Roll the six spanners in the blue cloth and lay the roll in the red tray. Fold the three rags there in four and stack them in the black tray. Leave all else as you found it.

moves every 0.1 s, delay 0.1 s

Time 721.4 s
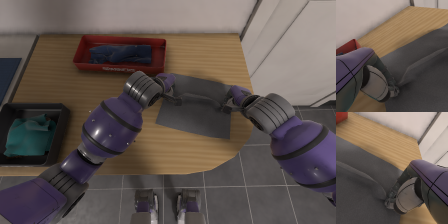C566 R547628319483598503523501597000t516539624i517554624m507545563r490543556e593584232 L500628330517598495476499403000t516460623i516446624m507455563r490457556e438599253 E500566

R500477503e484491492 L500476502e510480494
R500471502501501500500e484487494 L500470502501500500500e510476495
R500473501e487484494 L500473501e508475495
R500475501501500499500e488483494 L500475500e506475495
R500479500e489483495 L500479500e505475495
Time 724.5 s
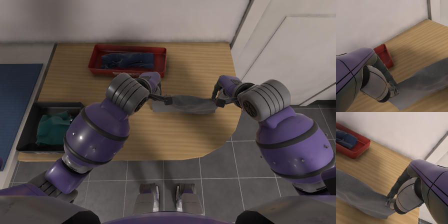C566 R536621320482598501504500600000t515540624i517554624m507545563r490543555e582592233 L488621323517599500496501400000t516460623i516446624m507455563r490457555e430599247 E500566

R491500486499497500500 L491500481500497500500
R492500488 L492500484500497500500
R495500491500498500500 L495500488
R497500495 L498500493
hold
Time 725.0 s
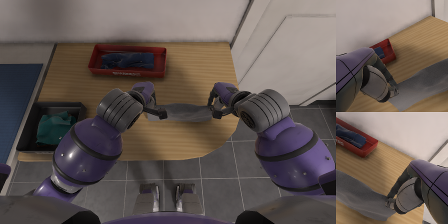C566 R533621316482598500501500600000t515540624i517554624m507545563r490543555e582591230 L485621316517598501499501400000t516460623i516446624m507455563r490457555e427598239 E500566

hold
hold
hold
hold
hold
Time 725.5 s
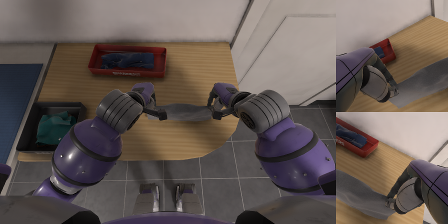C566 R533621316482598500501500600000t515540624i517554624m507545563r490543555e582591230 L485621316517599500499501400000t515460623i516446624m507455563r490457555e427598239 E500566

hold
hold
hold
hold
hold
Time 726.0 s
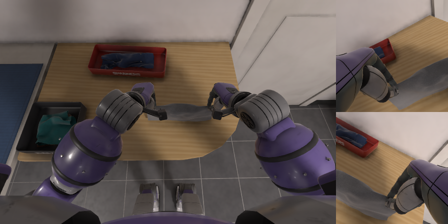C566 R533621316482598500501500600000t515540623i517554624m507545563r490543555e582591230 L485621316517599500499501400000t515460623i517446624m507455563r490457555e427598239 E500566

hold
hold
hold
hold
hold
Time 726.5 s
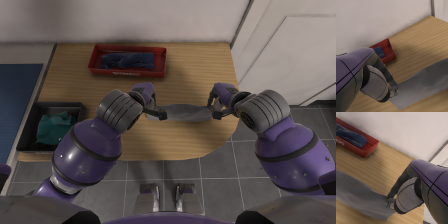C566 R533621316482598500501500600000t515540623i517554624m507545563r490543555e582591230 L485621316517599500499501400000t515460623i517447624m507455563r490457555e427598239 E500566

hold
hold
hold
hold
Lt502486495
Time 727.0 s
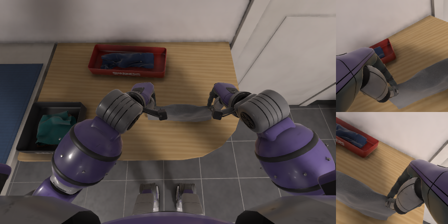C566 R533621316482598500501500600000t515540623i517554624m507545563r490543555e582591230 L485621316517599500499501400000t515460623i517447624m507455563r490457555e427598239 E500566

hold
hold
hold
hold
hold
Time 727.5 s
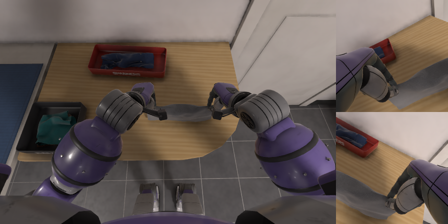C566 R533621316482598500501500600000t515540623i517554624m507545563r490543555e582591230 L485621316517599500499501400000t515460623i517447624m507455563r490457555e427598239 E500566

hold
hold
hold
hold
hold
hold
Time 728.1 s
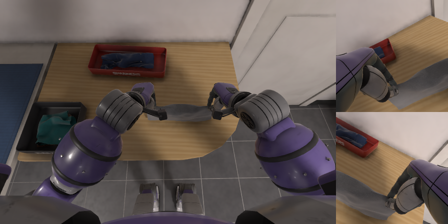C566 R533621316482598500501500600000t515540623i517554624m507545563r490543555e582591230 L485621316517599500499501400000t515460623i517447624m507455563r490457555e427598239 E500566

hold
hold
hold
hold
hold
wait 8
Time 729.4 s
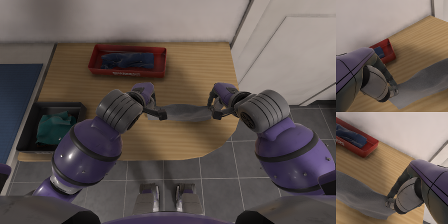C566 R533621316482598500501500600000t515540623i517554624m507545563r490543555e582591230 L485621316517599500499501400000t515460623i517447624m507455563r490457555e427598239 E500566

R501500500
R504502500 L504502500
R508504500 L508505500
R511507501500500499500 L511508501499499500500
R512509502 L512509502
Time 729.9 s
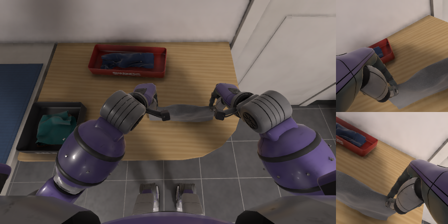C566 R536623316483598500501500600000t515540623i517554624m507545563r490543555e584590229 L488623316517599500500500400000t515460623i517447624m507455563r490457555e430599239 E500566

R510510506 L510509506
R507509510 L507509510
R505508514 L504509514
R503509516 L502509516
R501510517499500500500 L501510517499500500500
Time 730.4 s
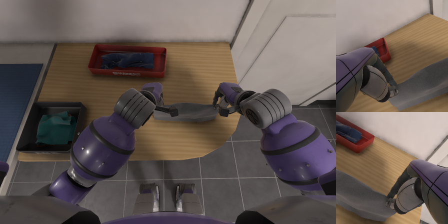C566 R539628322483599500501500600000t514540623i517554624m507545563r490543555e584590232 L491628323517599499500499400000t515460623i517447624m507455563r490457555e434600243 E500566

R501511516 L501510516
R501510515499500500500t502514495 L501511515499500500500e500499513
R500510514499500500500 L501511514499500500500
R500511514498500500500 L500511514499500500500
R501512514 L500511514498500500500
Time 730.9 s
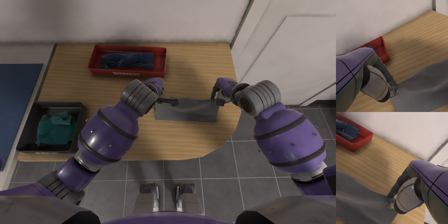C566 R540634330483598497501503600000t514540623i516554624m507545563r490543555e582592239 L492634330517599497500497400000t515460623i517447624m507455563r490457555e435599250 E500566

R501512514499500500500 L500512514
R500512513498500500500 L500512513498500500500
R500512513498500500500 L500512513
R500512514498500500500 L500512513498500499500e498496515
R500513513 L500513513e493495518
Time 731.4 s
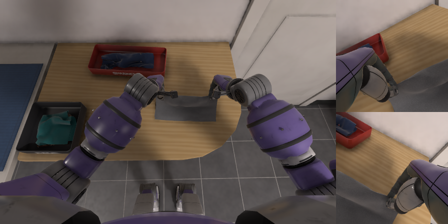C566 R540641337483598493501507600000t514541623i516554624m507545563r490543555e579593247 L492641337517598493500493400000t515460623i517447624m507455563r490457555e437598256 E500566

R500513513498500500500 L500513513498500500500e496495517
R500513512 L500513513498500500500
R500511513499500500500 L500512513498500500500
R500513513498500500500 L500513513
R500513513 L500512513499500500500e501495514
